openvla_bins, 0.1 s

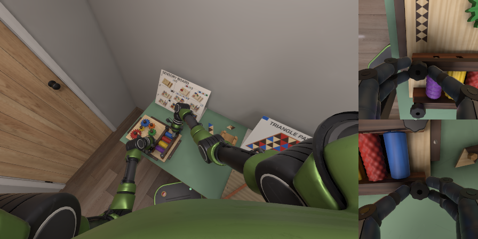R -16 98 1021, 0 49 87, 50 -76 42, 24, tips 0 -21 145, 12 20 146, -12 21 147. L -193 197 967, -2 49 87, 60 -70 40, 24, tips 0 22 146, 12 -19 146, -12 -19 146. Base. Camera 1025, 0 -48 -88

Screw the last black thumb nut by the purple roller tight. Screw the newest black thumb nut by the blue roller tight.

128 128 128 129 149 168 12 128 133 126 128 124 127 128 124 127 128 128 128 128 150 168 14 128 122 126 128 132 126 128 132 126 128 128 128
